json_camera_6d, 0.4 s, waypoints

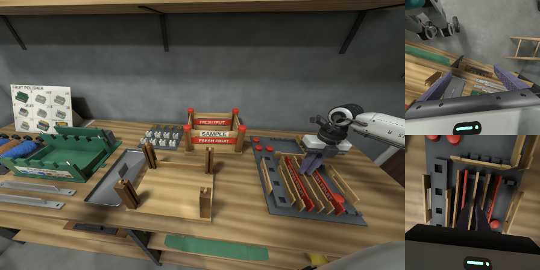R 428 148 560, 0 80 59, 99 7 -9, 19. L -464 137 199, 0 80 60, -94 20 -27, 128. Base. Camera 527, 0 -80 -60
{"right": {"position": [0.428, 0.148, 0.560], "rotation": [0.120, -0.589, 0.799, 0.993, 0.074, -0.095], "gripper": 0.019}, "left": {"position": [-0.464, 0.137, 0.199], "rotation": [0.337, 0.566, -0.753, -0.941, 0.202, -0.270], "gripper": 0.128}, "base": [0.000, 0.000, 0.000]}

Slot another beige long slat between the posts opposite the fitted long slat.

{"right": {"position": [0.428, 0.164, 0.573], "rotation": [0.122, -0.593, 0.796, 0.993, 0.074, -0.097], "gripper": 0.019}, "left": {"position": [-0.464, 0.137, 0.199], "rotation": [0.337, 0.565, -0.753, -0.941, 0.203, -0.270], "gripper": 0.128}, "base": [0.000, 0.000, 0.000]}
